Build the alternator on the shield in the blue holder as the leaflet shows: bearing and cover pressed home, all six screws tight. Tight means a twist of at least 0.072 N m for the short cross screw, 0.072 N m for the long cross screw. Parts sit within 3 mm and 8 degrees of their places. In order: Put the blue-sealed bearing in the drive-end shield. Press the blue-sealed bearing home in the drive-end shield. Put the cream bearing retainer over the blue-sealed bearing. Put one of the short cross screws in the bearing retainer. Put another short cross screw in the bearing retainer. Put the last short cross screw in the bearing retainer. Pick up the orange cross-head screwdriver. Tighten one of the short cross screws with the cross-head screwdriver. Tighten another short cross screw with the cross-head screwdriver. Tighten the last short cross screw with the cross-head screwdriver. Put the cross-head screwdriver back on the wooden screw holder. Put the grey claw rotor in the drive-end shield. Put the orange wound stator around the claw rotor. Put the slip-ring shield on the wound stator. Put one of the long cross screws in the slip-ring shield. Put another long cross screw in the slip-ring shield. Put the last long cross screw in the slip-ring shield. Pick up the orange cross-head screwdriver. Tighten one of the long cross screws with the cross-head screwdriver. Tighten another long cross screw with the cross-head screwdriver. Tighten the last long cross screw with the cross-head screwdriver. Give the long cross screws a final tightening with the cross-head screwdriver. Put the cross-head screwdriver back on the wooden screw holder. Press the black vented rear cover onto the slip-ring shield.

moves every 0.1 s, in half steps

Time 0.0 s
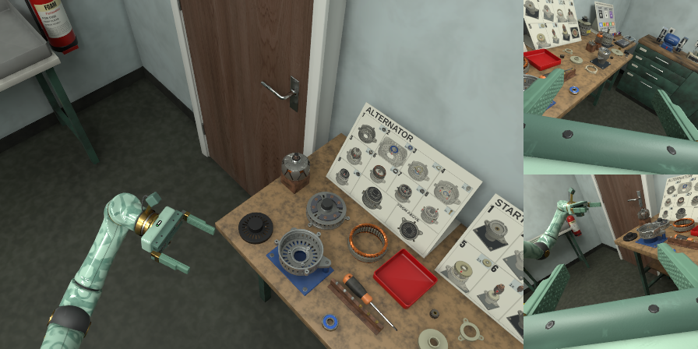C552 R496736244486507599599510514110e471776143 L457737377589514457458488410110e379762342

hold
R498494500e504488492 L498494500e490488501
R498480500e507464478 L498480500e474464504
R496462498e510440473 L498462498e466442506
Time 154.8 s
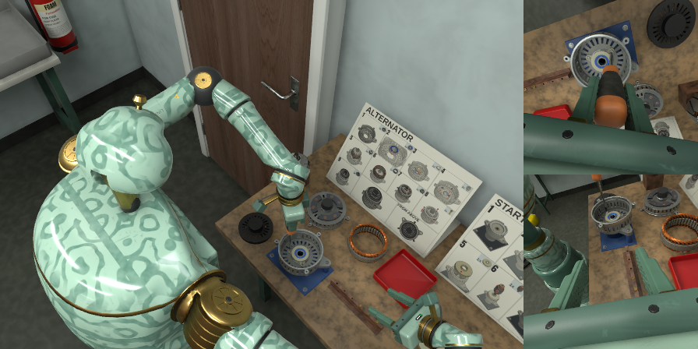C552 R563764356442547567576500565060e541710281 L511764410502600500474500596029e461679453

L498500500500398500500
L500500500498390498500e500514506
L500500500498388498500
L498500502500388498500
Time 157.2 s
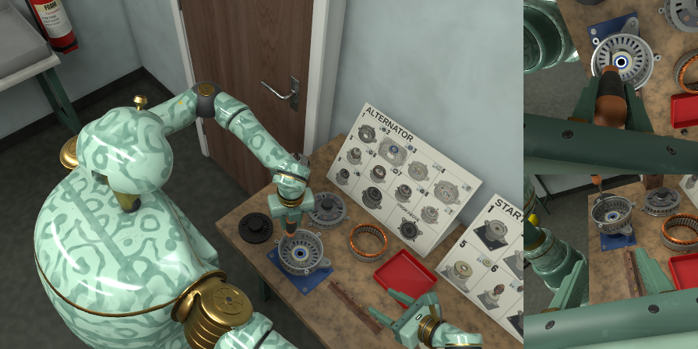C552 R563764356442547567576501565060e541710281 L511766410500600498598500521029e459695459

L498508500500538500500
L500508500500572502500
L500506500500602502500
L498506500502614500500
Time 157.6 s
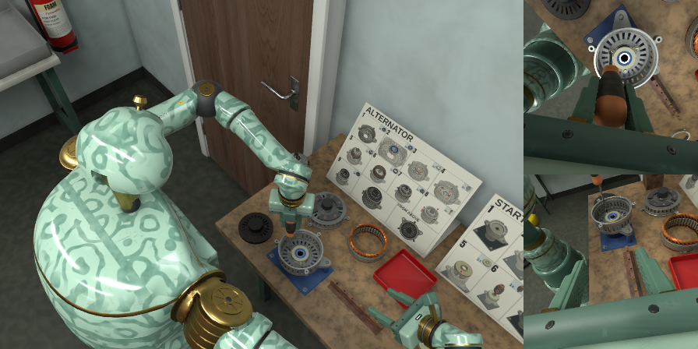C552 R563764356442547567576501565060e541710281 L511767410499600498596501473029e460693457

L498506500502618500500
L498506500502618500500
L500506502500618500500
L500506502500618500500
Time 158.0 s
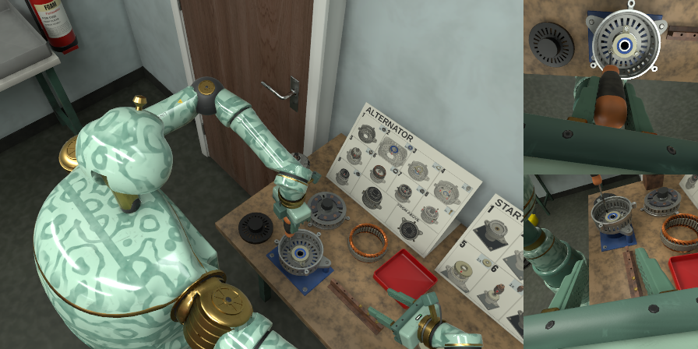C552 R563764356442547567576500565060e541710281 L511767410498600499551500414029e461689456

L500506500500616500500
L500506500502616500500
L500506500500618500500
L500506502500618500500
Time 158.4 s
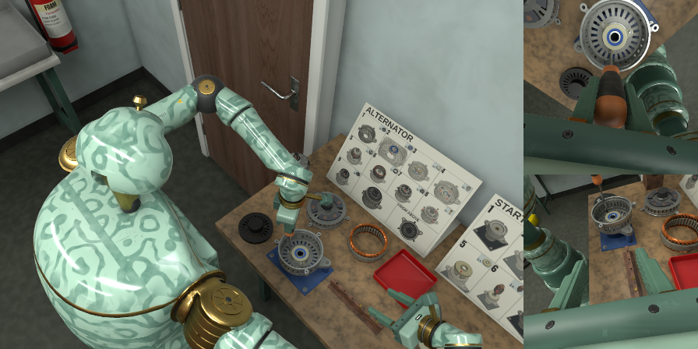C552 R563764356442547567576500565060e541710281 L511767410497600501469500405029e462685454

L500506500500618500500
L502506500500618500500
L502506500500618500500
L502506500500618500500
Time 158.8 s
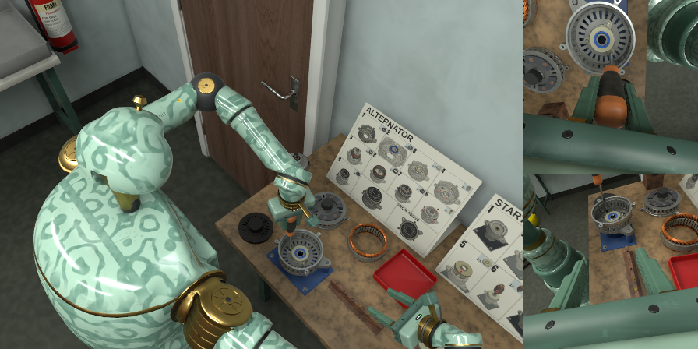C552 R563764356442547567576500565060e541710281 L511767410499600502404500473029e462683453

L500506498500618500500
L500506498500618500500
L500506498498618502500
L500506500498616502500
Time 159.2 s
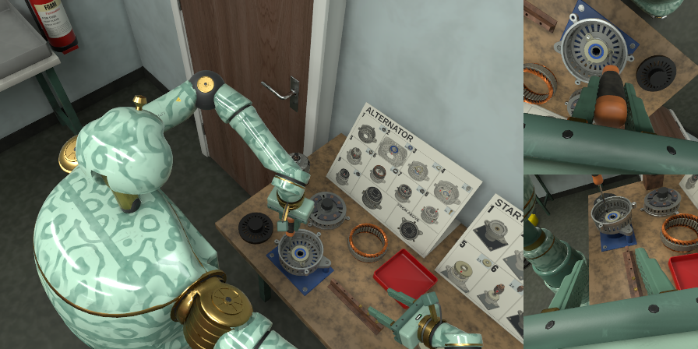C552 R563764356442547567576500565060e541710281 L511767410501600503412500547029e462681452

L500506498500616502500
L500506498500618502500
L498506498500610502500
L498506500498570500500
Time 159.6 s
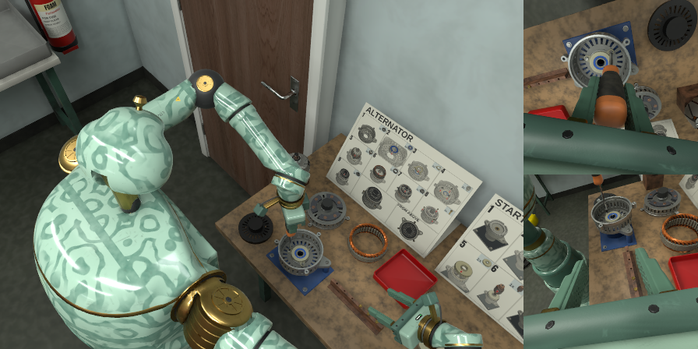C552 R563764356442547567576500565060e541710281 L511767410502600501486499599029e462680452

hold
L498506500498506500500
hold
L500504498
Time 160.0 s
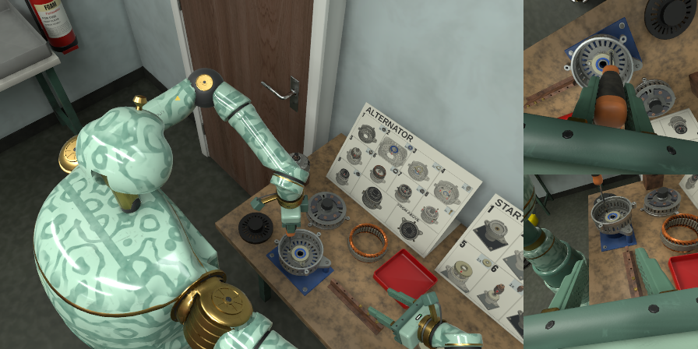C552 R563764356442547567576500565060e541710281 L511767410502600500497500600029e461680453

L500492498500498502500
L500480500500490500500
L498482500498468500500
L498492500498442500500
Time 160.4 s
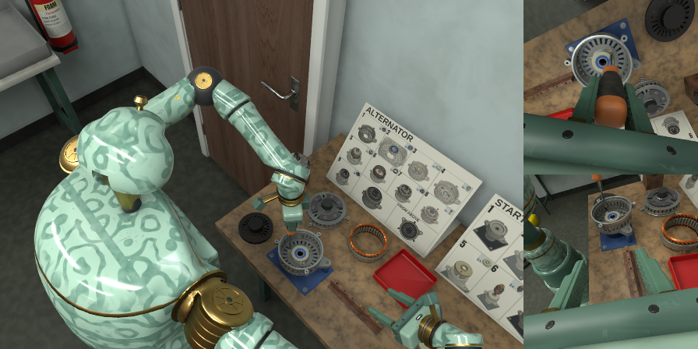C552 R564764356442547567576501565060e541710281 L511764410502600500486500599029e461678453

L498500500500416500500
L500500500500398498500
L500500500500390498500
L498500500498388498500
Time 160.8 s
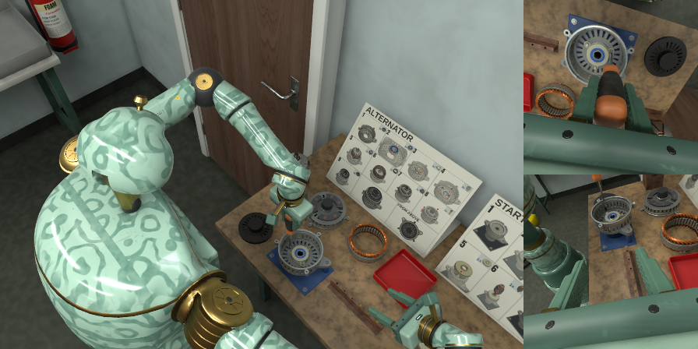C552 R564764356442547567576501565060e541710281 L511764410501600502425500566029e461679452

L498500500498388498500
L498498502498388498500
L498500500500388498500
L498500500500388498500
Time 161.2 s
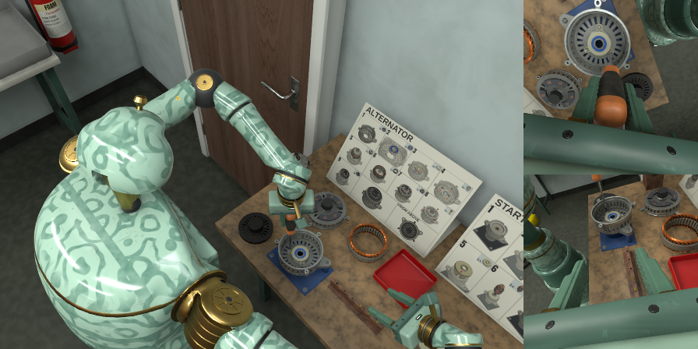C552 R564764356442547567576501565060e541710281 L511764410500600502401500487029e461680453

L498500500500388498500
L498500500498388498500
L498500498498388498500
L500500500498388500500
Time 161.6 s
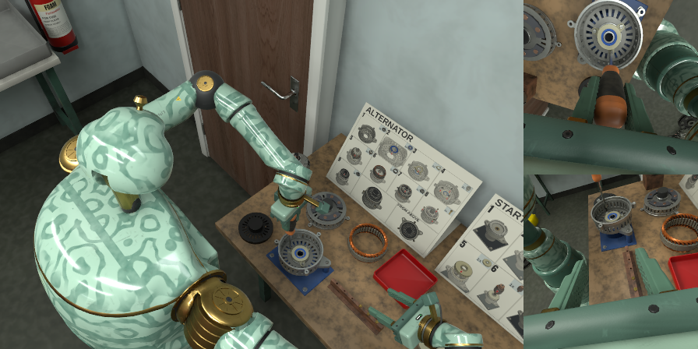C552 R563764356442547567576501565060e541710281 L511765410499600501443500418029e461682453

L500500500500388500500e500518508
L498500498500388498500
L498500498500388498500
L498500500498388500500
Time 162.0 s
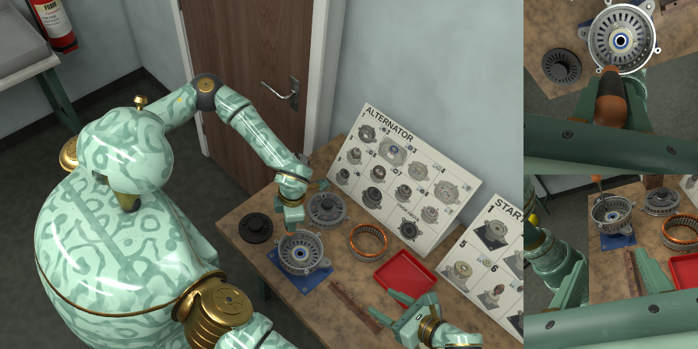C552 R564764356442547567576501565060e541710281 L511765410498600500513500401029e461686455

L500498500498388498500
L500500500500388498500
L498500498500388500500
L500500498498388500500
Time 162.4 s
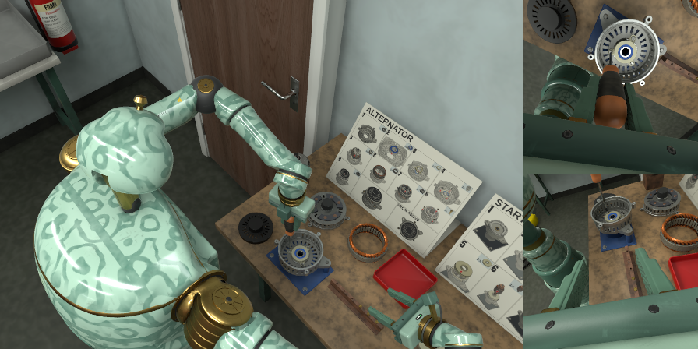C552 R563764356442547567576501565060e541710281 L511765410499600499583500444029e460689457

L500500500498388498500
L498500500500396498500
L498506500500434500500
L500514498500478500500
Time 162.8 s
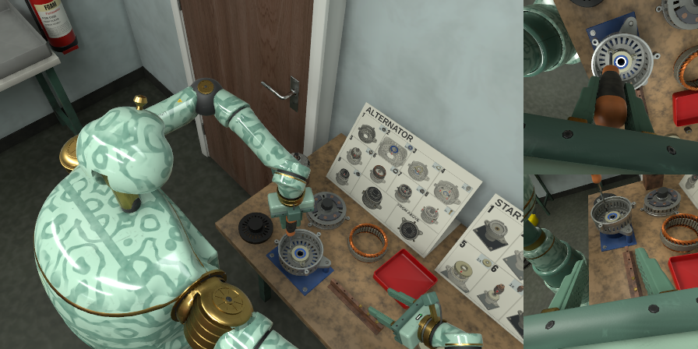C552 R563764356442547567576501565060e541710281 L511766410500600498598500520029e460692458

L500512500500514500500
L498506500500540500500
L498508500500572500500
L500506500500600502500
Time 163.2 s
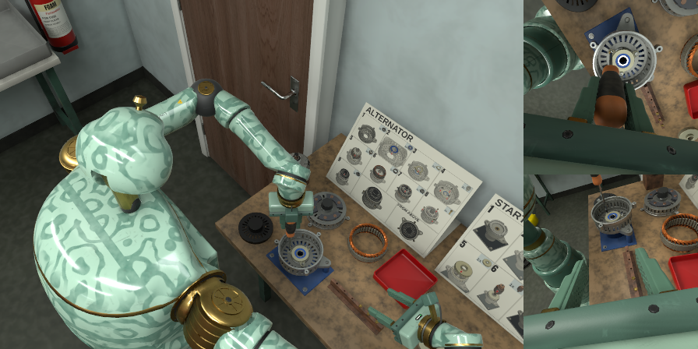C552 R563764356442547567576500565060e541710281 L511767410500600498600500502029e460692457

L500506500502614502500
L498506500502618500500
L498506502500618500500
L500506502500618500500
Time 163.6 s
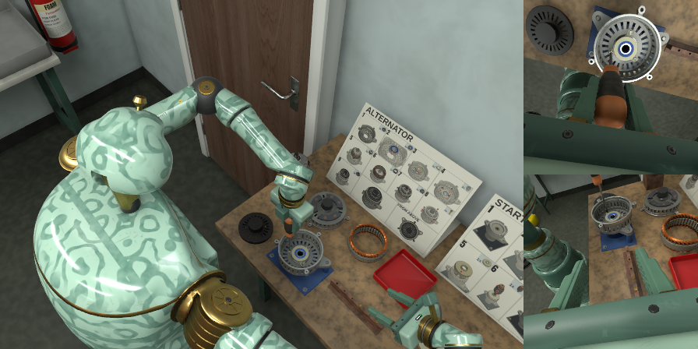C552 R563764356442547567576500565060e541710281 L511767410498600499560500420029e461688456

L500506502500618500500
L500506500500616500500
L500506500502616500500
L500506500500618500500
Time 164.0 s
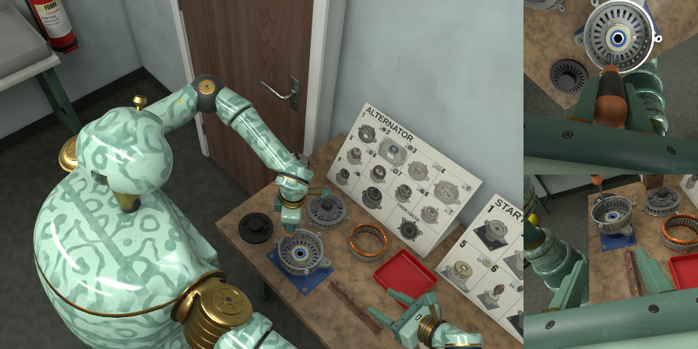C552 R563764356442547567576500565060e541710281 L511767410497600501479500402029e462685453

L500506502500618500500
L500506502500618500500
L500506500500618500500
L502506500500618500500
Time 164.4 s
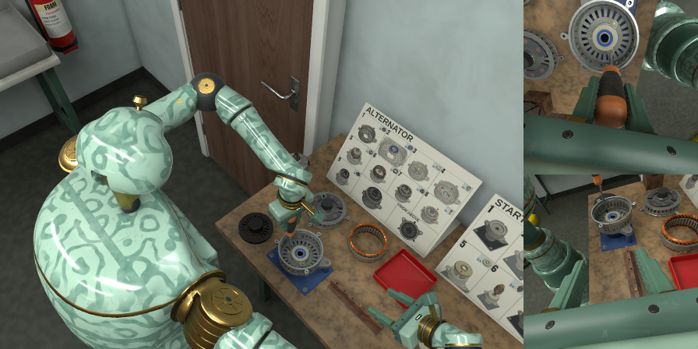C552 R563764356442547567576500565060e541710281 L511767410499600502412500453029e462683452

L502506500500618500500
L502506500500616500500
L500506500500618500500
L500506498500618502500
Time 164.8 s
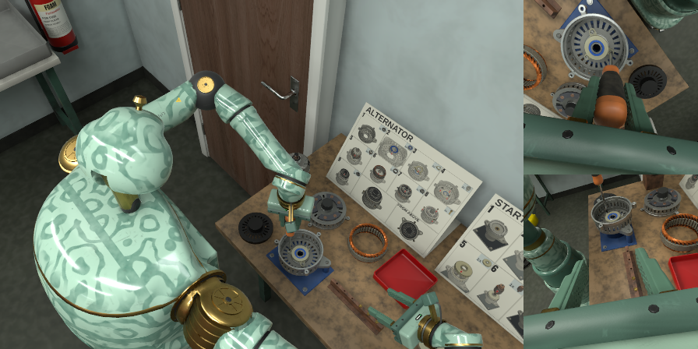C552 R563764356442547567576500565060e541710281 L511767410500600503403500526029e462681452

L500506498500618502500
L500506498500618502500
L500506500498618502500
L498506500498610502500
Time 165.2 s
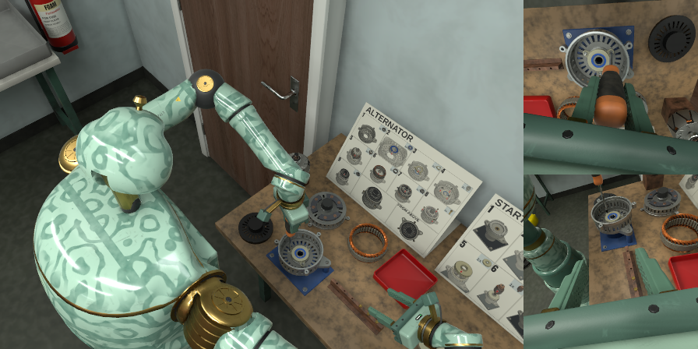C552 R563764356442547567576500565060e541710281 L511767410502600501468499595029e462680452

L498506498500568502500
L498506498500526500500
hold
hold
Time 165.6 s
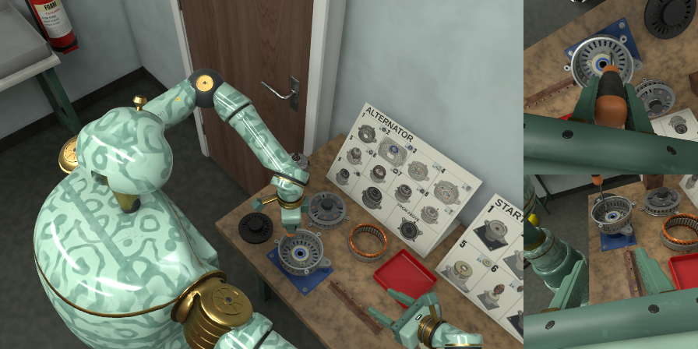C552 R563764356442547567576500565060e541710281 L511767410502600501498499600029e462679452

L500492500498498500500
L500480500498490500500
L498482500498468500500
L498492500500442500500
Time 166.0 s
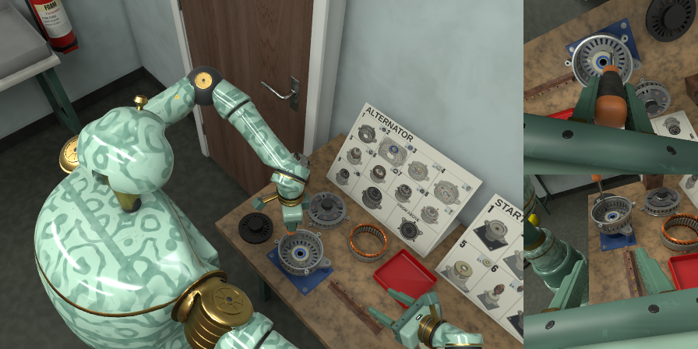C552 R564764356442547567576501565060e541710281 L511764410502600500486500599029e461678452

L498498500500416500500
L500500500500398500500
L500500502498390498500
L498500500498388498500
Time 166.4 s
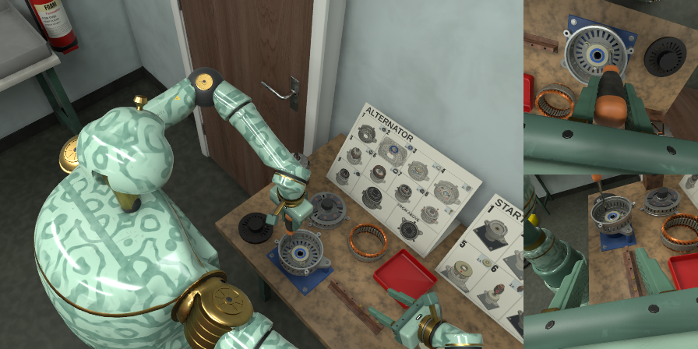C552 R564764356442547567576501565060e541710281 L511764410501600502425500566029e461679452

L498500500500388498500
L498500500500388498500
L498500500498388498500
L498500500498388498500
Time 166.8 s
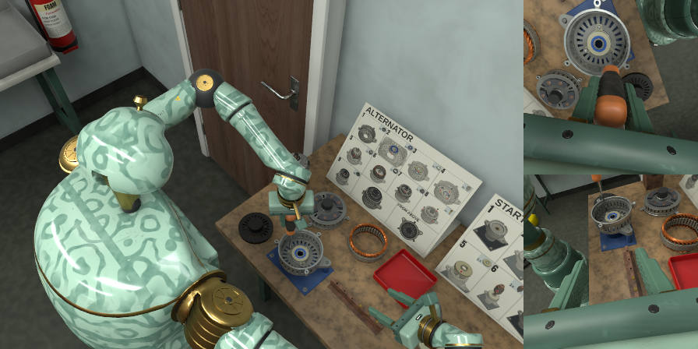C552 R564764356442547567576501565060e541710281 L511765410500600502401500488029e461680452

L498500500500388498500
L498500500500388500500
L500500500498388500500
L500500500498388498500
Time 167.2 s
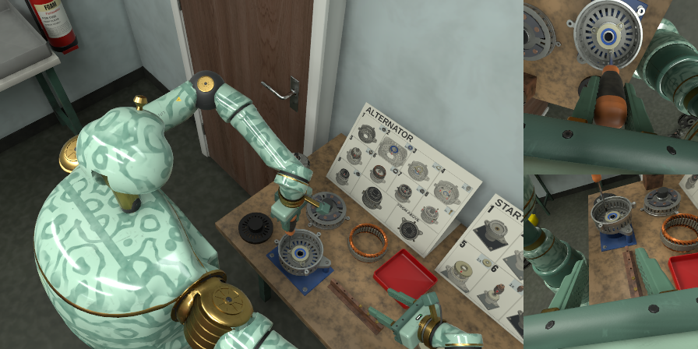C552 R564764356442547567576501565060e541710281 L511765410498600501443500418029e462682453

L498498500500388498500
L498500498500388498500
L498500498500388498500
L500500498500388500500
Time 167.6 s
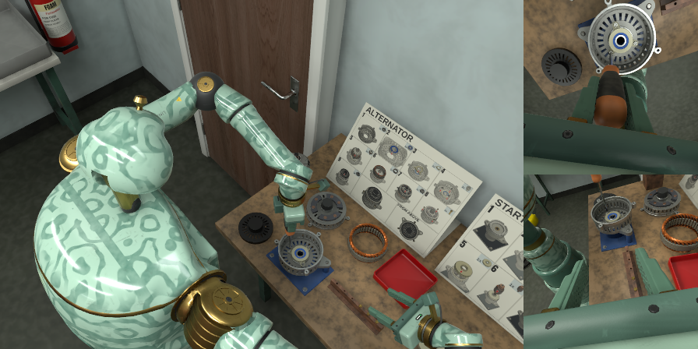C552 R563764356442547567576501565060e541710281 L511765410498600500523500403029e461684454

L500498500498388500500
L500500500498388498500
L498500500500388498500
L498500498500388500500
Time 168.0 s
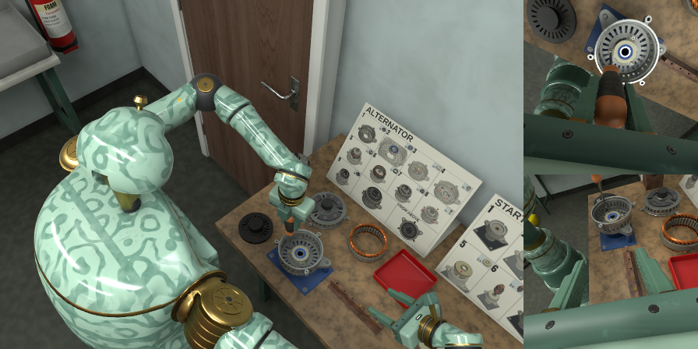C552 R563764356442547567576501565060e541710281 L511765410499600498588500453029e460687456

L500500498498388500500
L500502500498394498500
L498508500500434498500
L498512500500480500500
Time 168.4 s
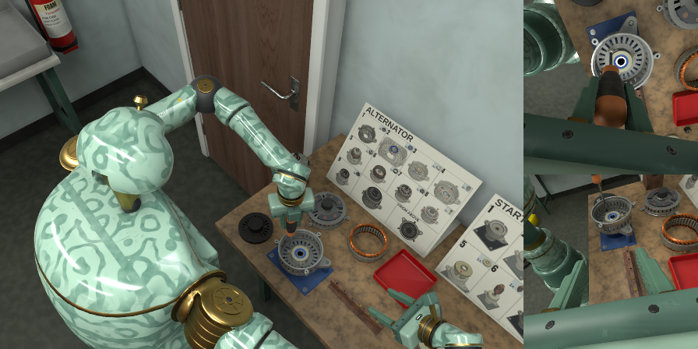C552 R563764356442547567576501565060e541710281 L511766410501600498598500521029e460690457

L498510500500514502500
L500508500500538500500
L498508500500572500500
L498506500500602502500
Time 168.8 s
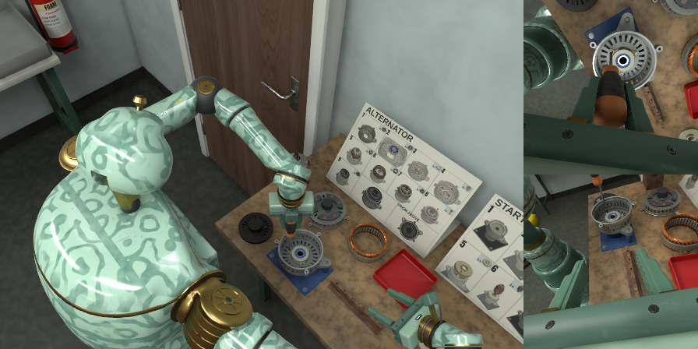C552 R563764356442547567576500565060e541710281 L511767410500600498600500502029e460689457

L498506500502614502500
L498506500502616500500
L498506502500618500500
L500506502500618500500
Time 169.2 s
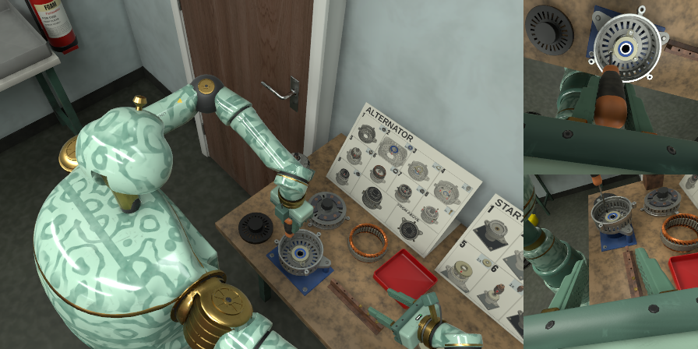C552 R563764356442547567576500565060e541710281 L511767410498600499560500420029e461686455

L500506502502616500500
L500506502502616500500
L500506502502618500500
L502506502500618500500
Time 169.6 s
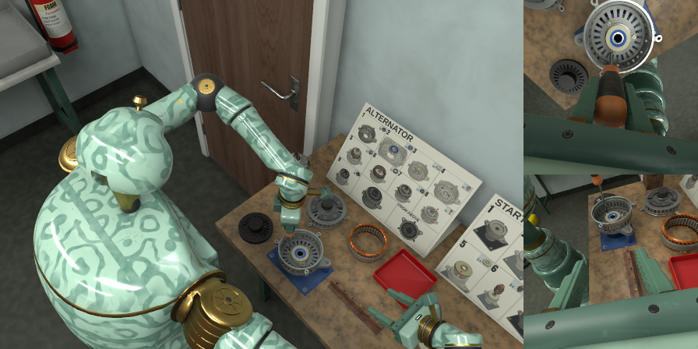C552 R563764356442547567576500565060e541710281 L511767410497600501479500402029e462684453

L502506502500616500500
L500506500500618500500
L500506500500618500500
L502506500500618500500
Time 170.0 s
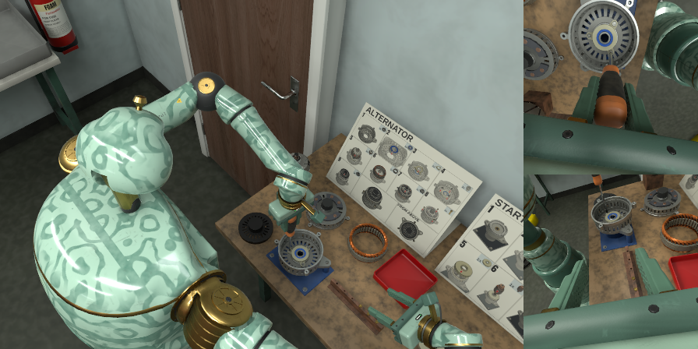C552 R563764356442547567576500565060e541710281 L511767410498600502412500453029e462682452

L502506500500618500500
L500506498500618500500
L500506498500618500500
L500506498500618502500
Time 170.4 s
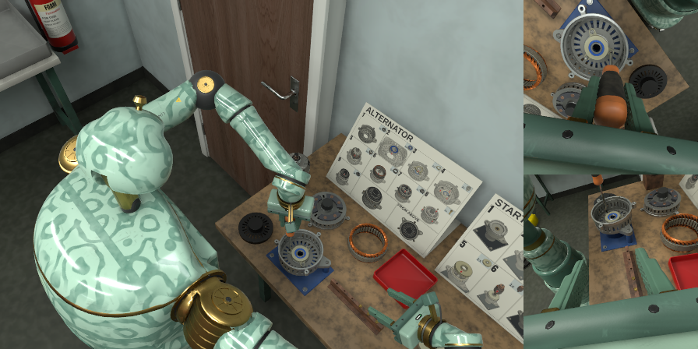C552 R563764356442547567576500565060e541710281 L511767410501600503407500537029e462680451

L500506498500616502500
L500506498500616502500
L500506500498618502500
L498506500498610502500
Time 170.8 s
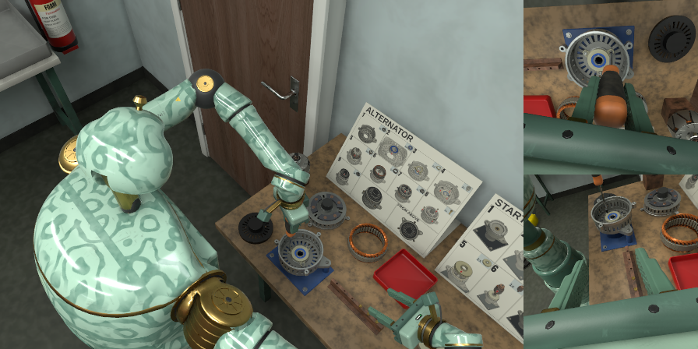C552 R563764356442547567576500565060e541710281 L511767410502600501467500595029e462679452

L498506498500570500500
hold
L498506498500506502500
hold
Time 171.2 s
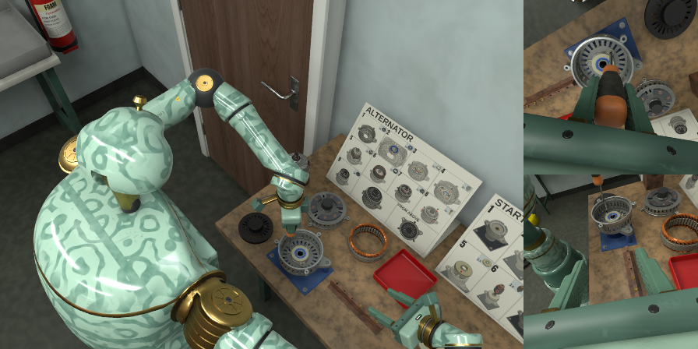C552 R563764356442547567576500565060e541710281 L511767410502600501497499600029e462679452

L498506500
L498504500498500500500
L498492500498498500500
L498480500500490500500
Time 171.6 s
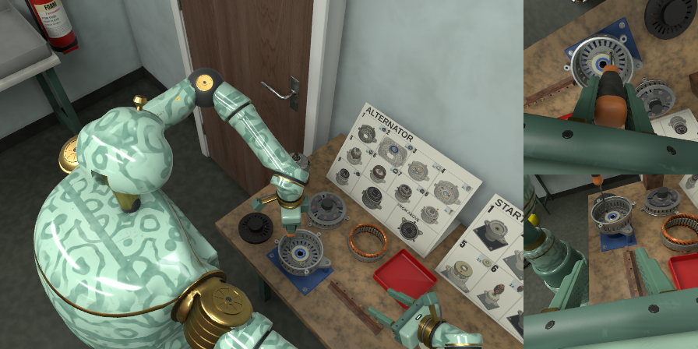C552 R563764356442547567576501565060e541710281 L511767410502600500497500600029e461679452

L500482500500468500500
L500492500500442500500
L498498500498416500500
L498500500498398498500
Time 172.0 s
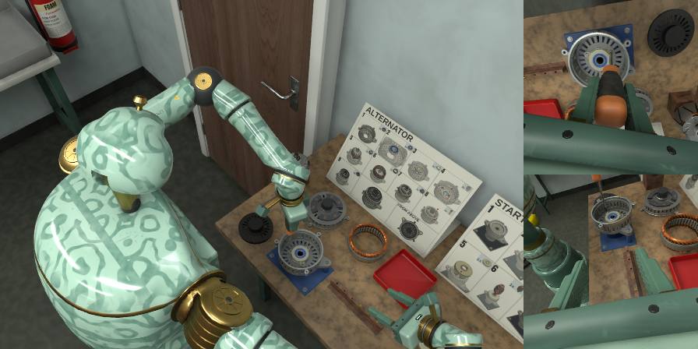C552 R563764356442547567576501565060e541710281 L511764410502600501457500590029e461678452

L500500500500390498500
L498500500500388498500
L498500500500388498500
L498500500498388498500
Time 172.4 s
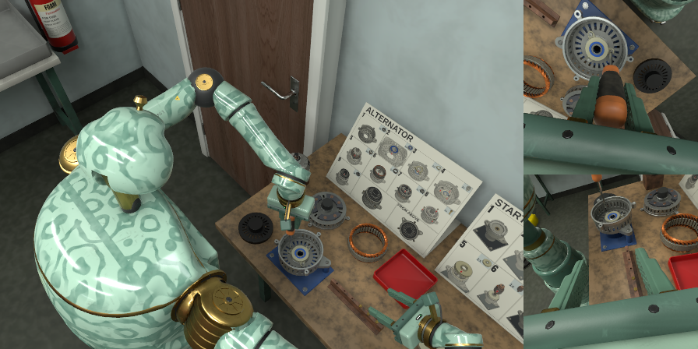C552 R563764356442547567576501565060e541710281 L511765410501600503404500529029e462678451

L498500500498388498500
L498500500498388498500
L498500500500388498500
L498498500500388500500
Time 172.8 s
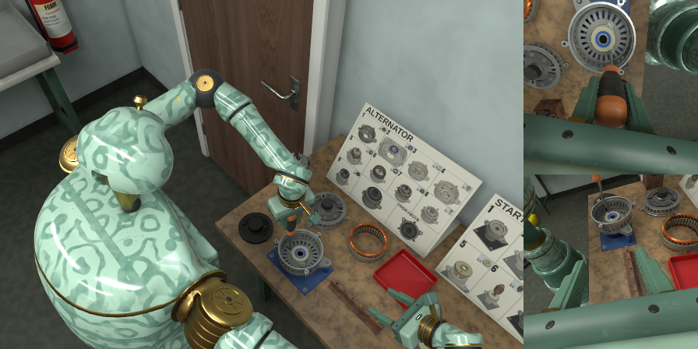C552 R564764356442547567576501565060e541710281 L511765410499600502410500457029e462680452

L498498500498388500500
L500500500498388498500
L500502500500388498500
L498500498500388498500
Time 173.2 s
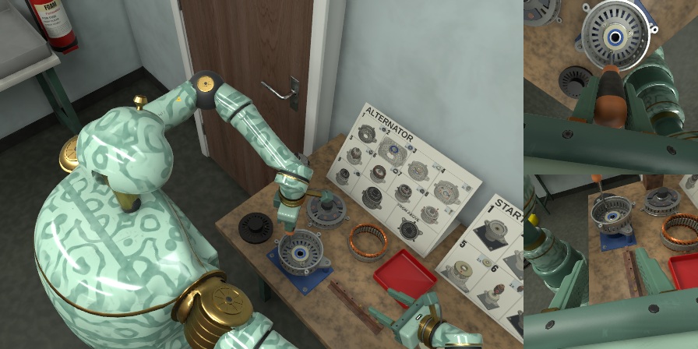C552 R564764356442547567576501565060e541710281 L511765410498600500472500404029e462682453

L498498498500388498500
L498500500500388500500
L500500500498388500500
L500500498498388498500
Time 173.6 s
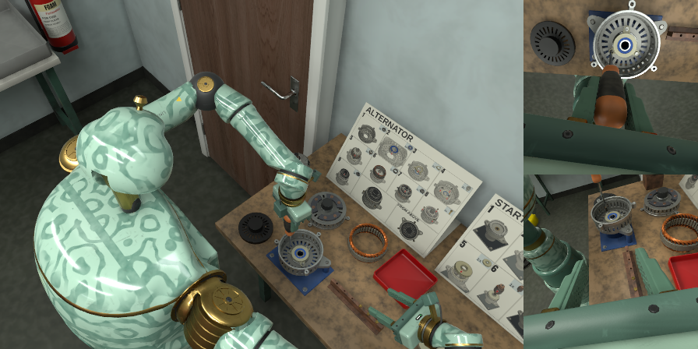C552 R563764356442547567576501565060e541710281 L511765410498600499561500421029e461684454

L500500498500388498500
L498500500500388500500
L498500500498388500500
L500500500498396498500
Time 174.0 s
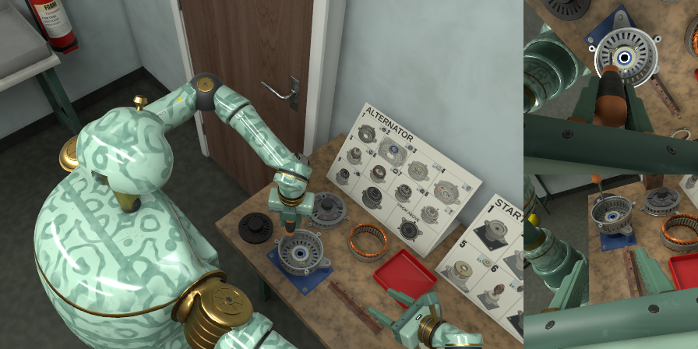C552 R563764356442547567576501565060e541710281 L511765410499600498598500482029e460687456

L500508500500434498500
L498514500500478500500
L500510500500514500500
L498508500500538500500
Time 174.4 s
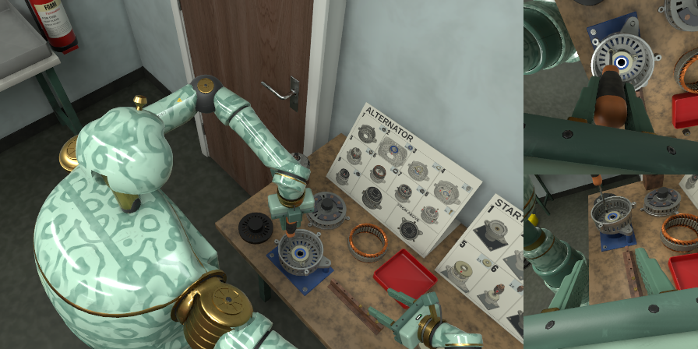C552 R563764356442547567576500565060e541710281 L511767410500600498598500517029e460688457

L498508500500570500500
L498506500502596502500
L500506500502608502500
L498506500502612500500
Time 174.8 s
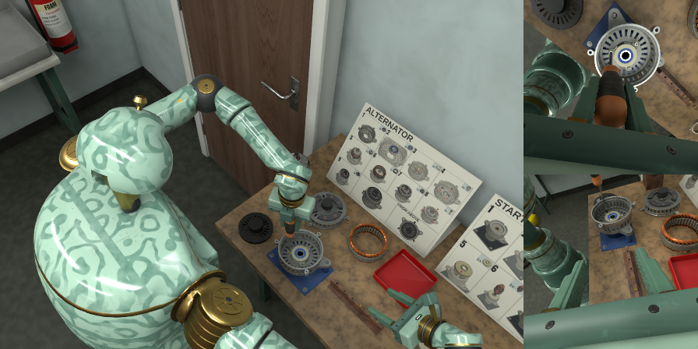C552 R563764356442547567576501565060e541710281 L511767410498600498590501456029e461687455

L498506502500612500500
L500506502500612500500
L500506502502610500500
L500506500502610500500
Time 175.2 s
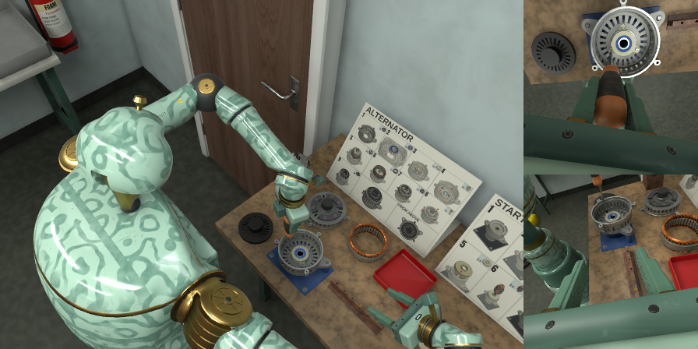C552 R563764356442547567576500565060e541710281 L511767410497600499538500408029e462684453

L500506502502610500500
L500506502500612500500
L500506502500612500500
L500506500500612500500
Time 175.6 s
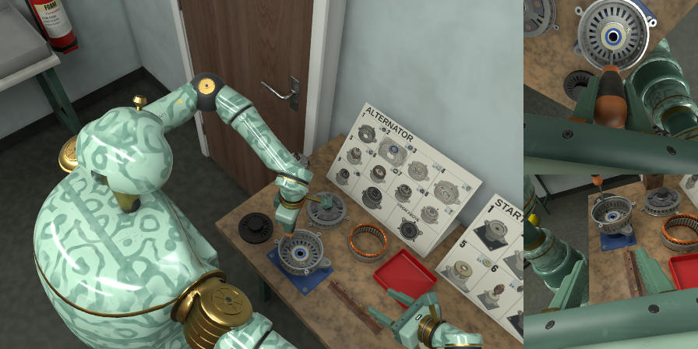C552 R563764356442547567576500565060e541710281 L511767410497600501450500413029e462682452

L502506500500612500500
L502506500500606500500
L500506500500568500500
hold
